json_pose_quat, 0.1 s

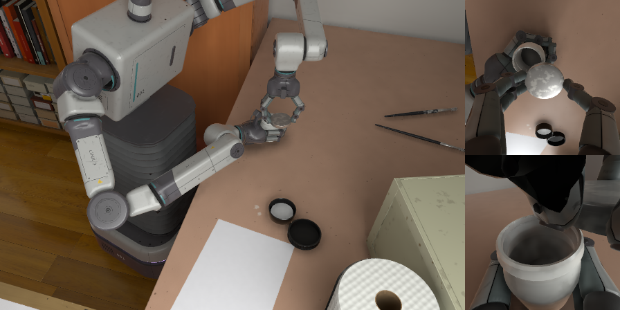R 535 137 846, 46 86 -21, 88 -47 1, 0, tips 0 -6 141, 12 6 141, -12 3 141. L 548 84 926, 1 0 -100, 90 43 1, 56, tips 0 41 145, 12 -33 147, -12 -32 147. Camera 919 -801 1728, -36 60 -71, 85 53 1
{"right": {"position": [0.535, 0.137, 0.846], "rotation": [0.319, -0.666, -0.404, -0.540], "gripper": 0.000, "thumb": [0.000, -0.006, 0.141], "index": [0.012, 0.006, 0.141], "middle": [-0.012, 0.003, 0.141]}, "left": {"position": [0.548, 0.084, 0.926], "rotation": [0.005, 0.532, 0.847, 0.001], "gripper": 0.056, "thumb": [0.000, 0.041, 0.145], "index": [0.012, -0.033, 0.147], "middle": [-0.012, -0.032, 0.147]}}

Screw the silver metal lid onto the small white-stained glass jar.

{"right": {"position": [0.537, 0.136, 0.845], "rotation": [0.323, -0.668, -0.402, -0.536], "thumb": [0.000, 0.016, 0.128], "index": [0.012, -0.004, 0.138], "middle": [-0.012, -0.010, 0.136]}, "left": {"position": [0.526, 0.091, 0.920], "rotation": [0.000, 0.535, 0.845, 0.000], "gripper": 0.041, "thumb": [0.000, 0.027, 0.143], "index": [0.012, -0.024, 0.145], "middle": [-0.012, -0.026, 0.145]}}
